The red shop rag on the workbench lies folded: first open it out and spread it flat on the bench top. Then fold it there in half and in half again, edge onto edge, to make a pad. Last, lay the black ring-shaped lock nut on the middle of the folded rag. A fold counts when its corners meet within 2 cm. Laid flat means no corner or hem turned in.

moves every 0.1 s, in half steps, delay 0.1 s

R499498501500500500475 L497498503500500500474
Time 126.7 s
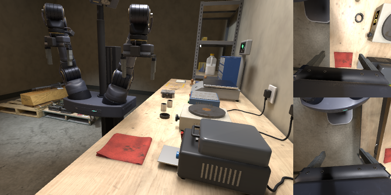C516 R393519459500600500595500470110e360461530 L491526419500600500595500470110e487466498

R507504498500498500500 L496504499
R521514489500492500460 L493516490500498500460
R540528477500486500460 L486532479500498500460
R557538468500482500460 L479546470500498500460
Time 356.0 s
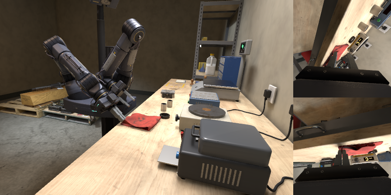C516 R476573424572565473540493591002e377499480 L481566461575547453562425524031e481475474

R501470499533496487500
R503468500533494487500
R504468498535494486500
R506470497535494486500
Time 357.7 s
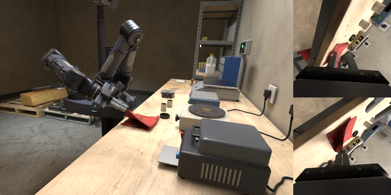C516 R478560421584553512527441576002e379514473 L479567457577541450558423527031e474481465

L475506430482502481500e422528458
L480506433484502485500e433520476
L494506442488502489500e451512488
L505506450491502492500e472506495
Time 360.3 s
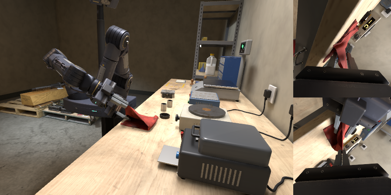C516 R480556420584553512526440576002e381514473 L485571430580521444547420538031e465485459

L501498501
hold
L499498501500500500476
hold
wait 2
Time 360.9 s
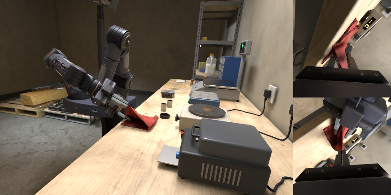C516 R480556420584553512526440576002e381514473 L486571430580521444547420538030e465485459

hold
hold
hold
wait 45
R497500503503500500500 L500500511506500497500
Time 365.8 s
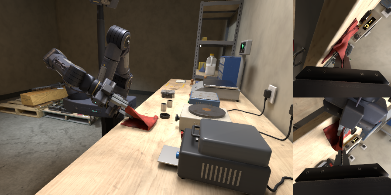C516 R480556420584553512526440576002e381514473 L486571430580521444547420538005e465485459

R497502503506500497500 L501500520511502494500
R496504502510500495500 L500500527515504490500
R496506502511500497500 L501502528518504489500
R494508503513500495500 L503502530518504489500
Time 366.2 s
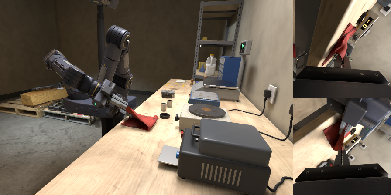C516 R479556420585551514525437573002e381516473 L486571433580521445544416531005e464485459

R496510504514500494500 L504498531518502489497
R493514505517500494500 L504498531518502489500
R493518505518500495500 L503496530519504491500
R493516505517500494500 L502496527517504491500
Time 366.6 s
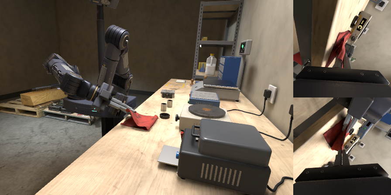C516 R478560420587545521523427565002e381522471 L487571440581523446537408516005e463484460

R495512506513500495500 L502496521512502492505
L501498514508500494504
R496498499501502499500 L500500508504500498500
hold
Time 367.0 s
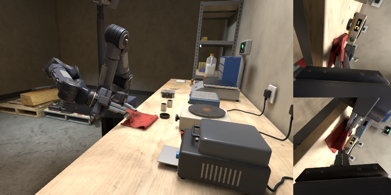C516 R478563421588541525521422559002e381525470 L487571443581524446533406507003e463484460

R497496497
R499496501500500500500
hold
hold
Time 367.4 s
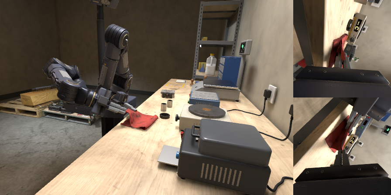C516 R478562421588541524521422558002e381525470 L487571443581524446533406507004e463484460

L499498501500500500495
hold
L499498501497500500500
R502494504497500500500 L499498501494498503500
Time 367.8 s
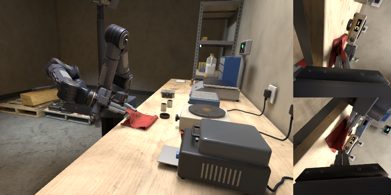C516 R478562421588541524521422558002e381525470 L487571443581524446533406507003e463484460

R502488504496500502500 L497498500489494506500
R503480506493500502500 L497496497482492511500
R503474506490500502500 L497496494476490514500
R505474507489500503500 L498496493475488515500
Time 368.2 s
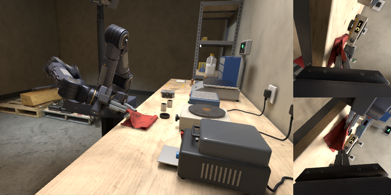C516 R478559421588543522522424562002e381522471 L487571442582524448538409518003e463484460

R507472507490500505500 L497496492474486517500
R507472507489500503500 L495498490472486518500
R506472505489500503500 L497498489472488518500
R505476507489500503500 L495498487472488515500
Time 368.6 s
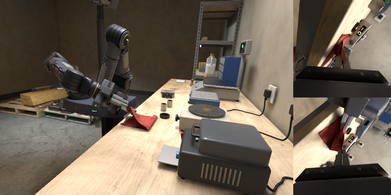C516 R480554422586547519524430567002e382516473 L487571440584524451546420539003e464483460

R507476507489500503500 L497498486472488515500
R506476508489500503500 L495498487474488517500
R505478507490500502500 L495498487477488516500
R503482506492500503500 L495498490481490512500
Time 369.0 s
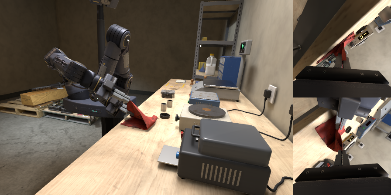C516 R481550423585550515525435572002e382512474 L486571437585525454550434556003e465484460

R503488506 L497498494488494508500
R502492504497500500500 L499498499493498505500
hold
hold
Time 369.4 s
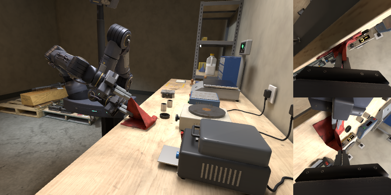C516 R482547423584552513526439575002e383510475 L486571435586526456551443565003e465483461

hold
L499498504500500500517
hold
L499498501
hold
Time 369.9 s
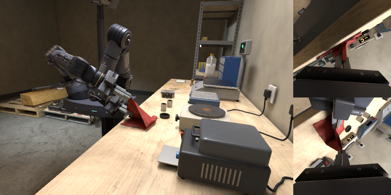C516 R482547423585552513526439575002e382510475 L486571435586526455551443565014e466483461

hold
hold
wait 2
L485494510e497504497
L470492518
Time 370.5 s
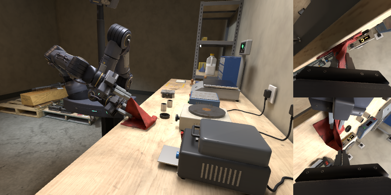C516 R482547423585552513526439575002e382510475 L485570435586526455551443565020e465483461

L461490521
L460490523
L463490523
L468492520e470498503
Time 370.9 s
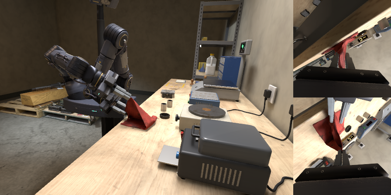C516 R482547423585552513526439575002e382510475 L478569439586526455551443565020e462483461

L481494512e477498504
hold
hold
hold
hold
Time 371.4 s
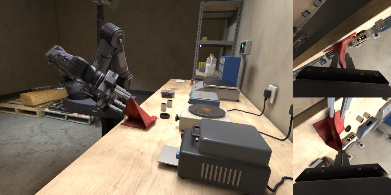C516 R482547423585552513526439575002e382510475 L474568441586526455551443565020e458482461

R497496503 L496496499497498494503
R499492501 L491492497493494490508e467510494
R497488500 L488488495488492486500e447512495
R497486503 L487484493484490482510e436516495
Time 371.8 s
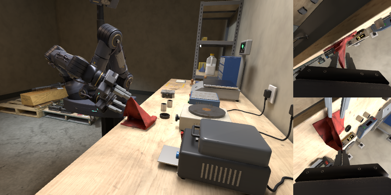C516 R482546423585552513526439575002e382510475 L473567440588520457546443568027e454484460

R497486500 L488482489481486479500e432520494
R497488500 L490480488481486477503e433524495
R499490501 L492478482481486477500e438524500
R499492501 L495476479481486479500e443524502
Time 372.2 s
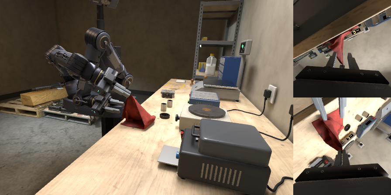C516 R482544422585552513526439575002e383509476 L471563436594498466528448581035e437489460

R499492501 L496476477481486479500e450524500
R499494501 L498478482484488482500e466526493
L498488490491494489500e497518486
Le522510482
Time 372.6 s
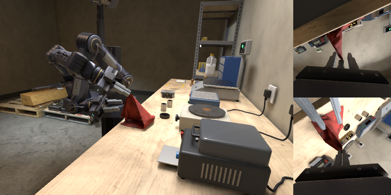C516 R482543422585552513526439575002e383509476 L471559432595483475515455588035e431493459

L500498500499500499503e532508480
L500494500497498497500e519508485
R499496501 L498492496494498495500e497508494
L498494496495498493500e487508499
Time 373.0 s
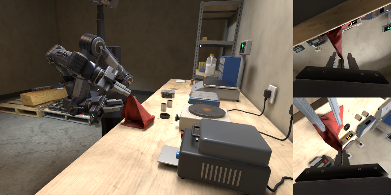C516 R482543422585552513526439575002e384509476 L471558431595481476513457589036e434495456

hold
hold
hold
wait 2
L500496500493500502503e493496505
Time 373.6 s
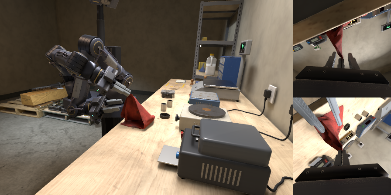C516 R482543422585552513526439575002e384509476 L471558431595479477512457590038e433495456

L503492497485502505509e489496509
L505490494476506505500e492492509
L511488491472508507512e490492510
L519488488473506508500e486488515
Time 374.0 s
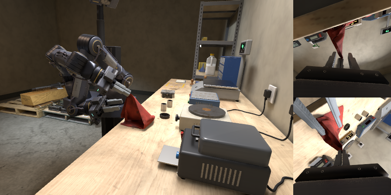C516 R482543422585552513526439575002e384509476 L472557429595479477516470594050e431494458

L529488489479504505500e486490515
L539486490486502503500e491490513
L545486490490502502500e495490512
L545488490493502502500e490494510
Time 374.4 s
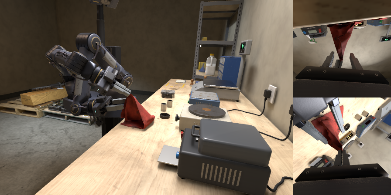C516 R482543422585552513526439575002e384509476 L478555427595479478519483597050e430492460

L538490492496502502500e489498509
L521492498e493498505
hold
hold
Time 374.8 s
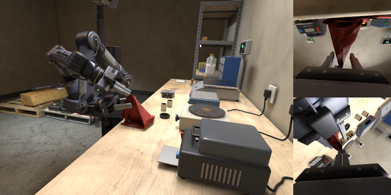C516 R482543422585552513526439575002e384509476 L486553425595479477520486597050e428490462

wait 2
L499498501500500500489
hold
L497498503
hold
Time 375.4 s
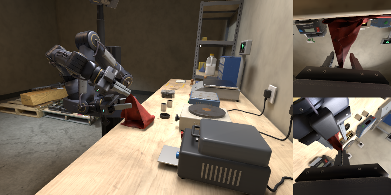C516 R482543422585552513526439575002e384509476 L486553425595479477520486597039e428490462

L497498503499500499492
L497498503
L494500503500500500494
L493500505
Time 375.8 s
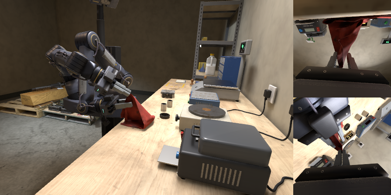C516 R482543422585552513526439575002e384509476 L486553425595479477520487597031e428491462

L492500503500500500494
L492500503
L493500505500500500495
L493498505
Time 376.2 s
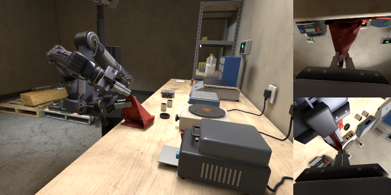C516 R482543422585552513526439575002e384509476 L485553425595479477520486597019e427491462

L493498505500500500495
L493498505
hold
L497498503
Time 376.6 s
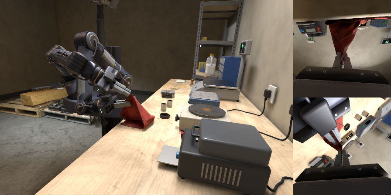C516 R482543422585552513526439575002e384509476 L483553425595479477520486597008e426491463

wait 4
L500498503500500500497
hold
hold
L497498503
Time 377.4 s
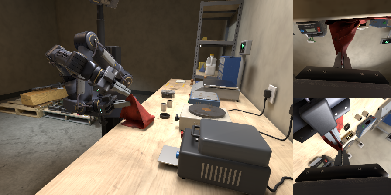C516 R482543422585552513526439575002e384509476 L483553425595479477520486597003e426491463

L497498503499500499504
hold
L499502501500500503500
L497510503500500506500
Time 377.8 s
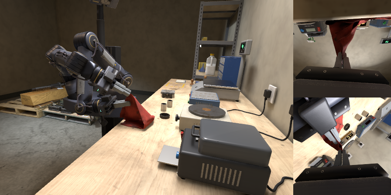C516 R482543422585552513526439575002e384509476 L483554425595479477520486597003e426491463

L496518504502502507500
L495522506503502508500
L495522506502500510500
L496522504502500510500
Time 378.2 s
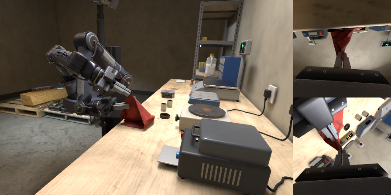C516 R482543422585552513526439575002e384509476 L482558426596485476522486597004e426492462

L494520503502502510500
L494518503502502510500
L496512504502500507500
hold
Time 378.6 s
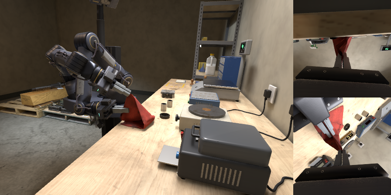C516 R482543422585552513526439575002e384509476 L482563426597492475523486596004e427492462

hold
L499498501
hold
R499496504 L499502504503502500500
R499494504499502499500 L502506510509504503500
R500492503500504497500 L502508515513506504500
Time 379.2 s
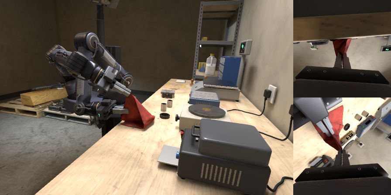C516 R482543422585552512526439575002e383508476 L482564427596494474525483595004e427491462

R499490501500504494500 L503510517516506506500
R499490501500504494500 L505514518519506506500
R499490501500504494500 L504514520520506505500
R501490501 L504514520517506505500
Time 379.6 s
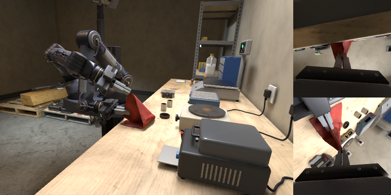C516 R482541422587548510526438574002e381507476 L483567430595502469530472591004e429489463

R501490501500502497500 L502510515514506505500
R502494504500502497500 L502506510510504504500
L500502506
hold
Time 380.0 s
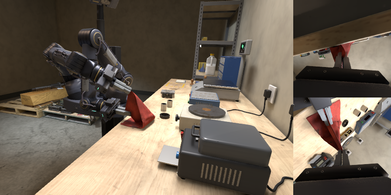C516 R483540422588547509526437573002e380507476 L484568432594507467534466588004e431487464

hold
L499502504
L499508507500500500495
hold
hold
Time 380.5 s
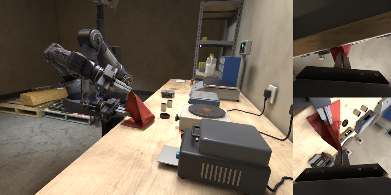C516 R483540422588547509526437573002e380507476 L484570433594507467534466588004e430488463

hold
R499496501
R500496500501504499500 L502494504504502498500
R504496498504506498500 L507488507511504497500
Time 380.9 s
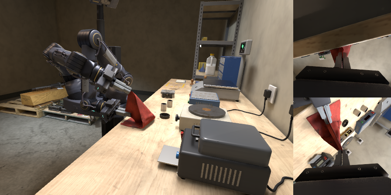C516 R483540422588547508527437573002e380507476 L484569433594507466534465587002e431488463

R510496495507508495500 L513482509521508495500
R514498494510510495500 L517478511525510493500
R515498492513512495500 L522474512529512492500
R514496491514512494500 L522474512532514492500
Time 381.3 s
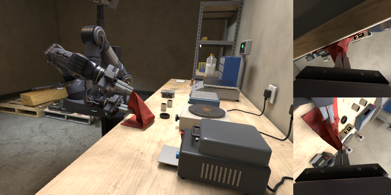C516 R486540420590544505530431566002e382508476 L488565435592510461538448577002e435482467

R514496491514512494500 L520472513532514492500
R514496491514512494500 L520472513532512492500
R515496492513512495500 L520472511531512493500
R517496491513512495500 L523472510531512493500
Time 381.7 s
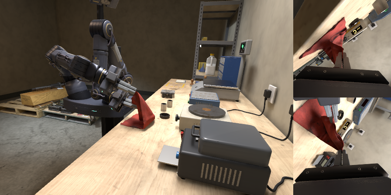C516 R489539417592539502532423556002e384510476 L492560437588515455541429558002e445474474

R518498489514512494500 L526474510531514490500
R519500491515514492500 L529476507531514490500
R522502488515514492500 L533478503529514489500
R525504488515514492500 L537480501528516488500
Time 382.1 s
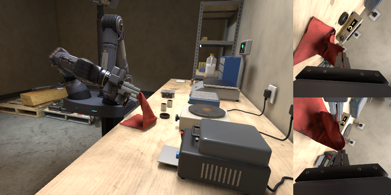C516 R493539415593536497533417545002e386512475 L498555438585520451541417538002e454468481

R528508488517514494500 L542484498528516488500
R532508486518514492500 L547484497528518488500
R533510485518514492500 L549484497528518485500
R532510486518514492500 L548484495526518486500
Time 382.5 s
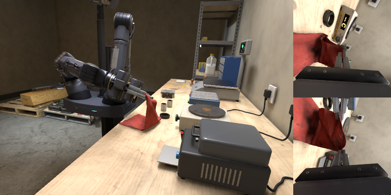C516 R500542411595531492532410530002e393517476 L508552437580523445536408514002e467464490

R529508486517514494500 L545486495525518488500
R529508489514512494500 L544486497524516486500
R522506491511510494500 L532488497518512489500
R514504494510508495500 L520492499512508492500
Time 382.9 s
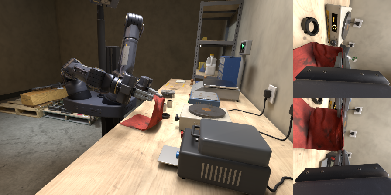C516 R507544408595528487530406516002e403527478 L518549435575526440527404492002e480462502

L509494503
L503496503501502499500
hold
R499498501
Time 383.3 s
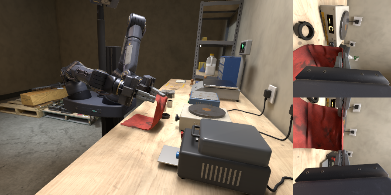C516 R508544407595527486529405513002e405529478 L520549435574527439525404488002e482463504

hold
hold
hold
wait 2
R489506506500500506500 L492506506506500505500
